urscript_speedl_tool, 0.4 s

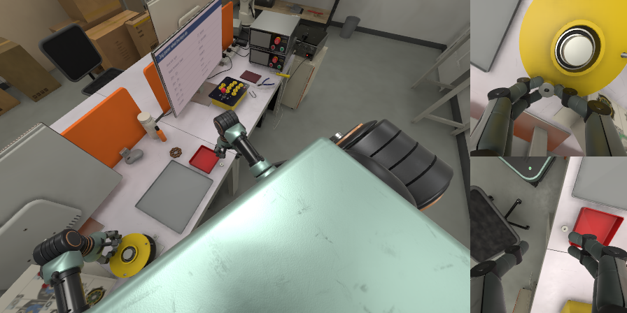R -29 688 396, 0 100 0, -98 0 20, 58, tips 0 -38 145, 12 37 146, -12 37 147. L -469 747 19, 0 100 3, 9 3 -100, 14, tips 0 16 145, 12 -15 146, -12 -16 146. Base. Camera 886, 0 87 49, 100 0 0

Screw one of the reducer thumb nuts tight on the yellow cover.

speedl(in_tool([0.000, 0.000, 0.000, 0.00, 0.00, 0.00]), a=5) # right
rq_move(137) # right
set_thumb([0.000, 0.000, 0.000]) # right
set_index([0.000, 0.000, 0.000]) # right
set_middle([0.000, 0.000, 0.000]) # right
speedl(in_tool([-0.008, -0.004, 0.001, 0.00, 0.07, 2.09]), a=5) # left
rq_move(255) # left
set_thumb([0.000, 0.000, 0.000]) # left
set_index([0.000, 0.000, 0.000]) # left
set_middle([0.000, 0.000, 0.000]) # left
set_base([0.000, 0.000, 0.000])
